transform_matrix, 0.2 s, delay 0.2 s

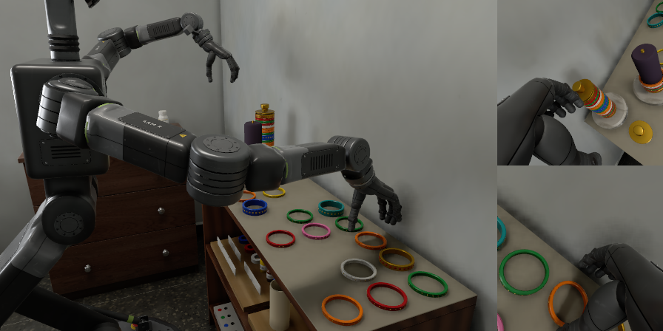R 652 -348 52, -1 3 -100, 99 11 0, 88, tips 15 -5 124, 21 99 125, 4 98 125, -13 98 122, -28 98 106. L 485 331 332, 0 0 -100, -86 51 0, 67, tips 15 -6 124, 21 -88 125, 4 -88 125, -13 -88 121, -27 -90 108. Base. Camera 119 -982 475, 32 89 -34, 94 -34 -1
right matrix: -0.109 0.994 -0.007 0.652 0.994 0.109 0.027 -0.348 0.027 -0.004 -1.000 0.052; gripper: 0.088; thumb: 0.015 -0.005 0.124; index: 0.021 0.099 0.125; middle: 0.004 0.098 0.125; ring: -0.013 0.098 0.122; little: -0.028 0.098 0.106
left matrix: -0.506 -0.862 -0.002 0.485 -0.862 0.506 -0.003 0.331 0.003 0.000 -1.000 0.332; gripper: 0.067; thumb: 0.015 -0.006 0.124; index: 0.021 -0.088 0.125; middle: 0.004 -0.088 0.125; ring: -0.013 -0.088 0.121; little: -0.027 -0.090 0.108
base: 0.000 0.000 0.000

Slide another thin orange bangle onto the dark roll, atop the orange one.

right matrix: -0.102 0.995 -0.004 0.656 0.995 0.102 0.003 -0.365 0.004 -0.004 -1.000 0.043; ring: -0.013 0.099 0.122; little: -0.028 0.099 0.105
left index: 0.022 -0.088 0.125
